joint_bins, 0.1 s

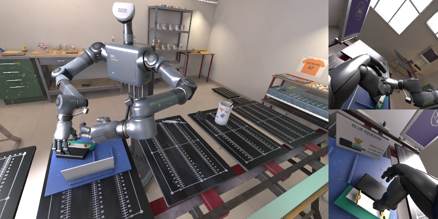R joints 54 34 -69 96 41 -67 52, 579 16 68, -14 -6 -99, 91 39 -16, 69, tips 17 4 124, 27 89 125, 6 89 124, -16 90 121. L joints 39 69 -28 81 142 -66 15, 599 232 296, -37 -89 -25, -93 34 15, 36, tips 17 -21 124, 26 -73 124, 6 -73 125, -13 -40 67. Torso joints 767. Base. Camera 918 651 648, -80 -33 -50, -42 90 8

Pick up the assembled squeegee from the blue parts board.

127 127 127 126 127 129 128 182 128 128 128 128 128 128 128 128 128 128 128 128 128 128 128 128 128 128 128 97 128 128 128 128 128 128 128 128 128 128 128 128 128 128 128 128
